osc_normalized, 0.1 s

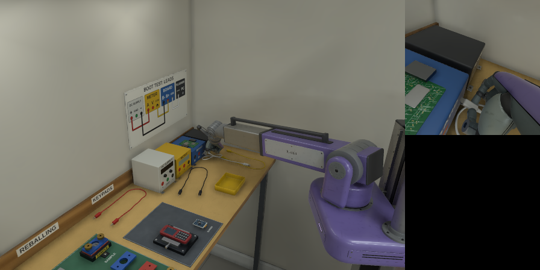R 556 -609 21, 41 -2 -91, -41 -90 -16, 0, tips 18 36 103, 19 60 104, 7 32 70, -8 28 64, -17 31 57. Base. Camera 442 953 845, 8 -91 -41, -100 -9 0

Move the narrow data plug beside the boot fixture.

[0.002, -0.001, 0.000, 0.000, 0.000, 0.000, 1.00, 0.000, 0.000, 0.000, 0.000, 0.000, 0.000, 0.000, 0.000, 0.000, 0.000, 0.000, 0.000, 0.000, 0.000, 0.000, 0.000, 0.000, 0.000]
